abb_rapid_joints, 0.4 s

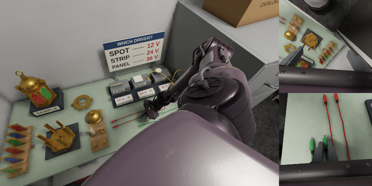R joints 49 72 -122 83 12 23 -133, 338 -360 33, 34 54 -77, 86 -51 2, 11. L joints 148 29 -131 101 -75 46 150, 472 181 536, 0 0 -100, 0 100 0, 110. Torso joints 933. Base. Head -50 53. Camera 104 -59 816, 38 -46 -80, -77 -64 0
T_ROB_R: MoveAbsJ [48.8,71.8,-122.5,82.6,11.5,23.1,-133.0], vmax, fine, tool0;
T_ROB_R: g_MoveTo 10.9;
T_ROB_L: MoveAbsJ [148.0,29.4,-131.1,101.3,-75.1,45.8,149.6], vmax, fine, tool0;
T_ROB_L: g_MoveTo 110.0;
Set_torso [933.5];
Set_base [0.0,0.0,0.0];
Set_head [-50.1,53.1];

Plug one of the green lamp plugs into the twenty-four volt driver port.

T_ROB_R: MoveAbsJ [61.8,85.2,-122.0,102.0,-5.6,-1.7,-154.2], vmax, fine, tool0;
T_ROB_R: g_MoveTo 0.0;
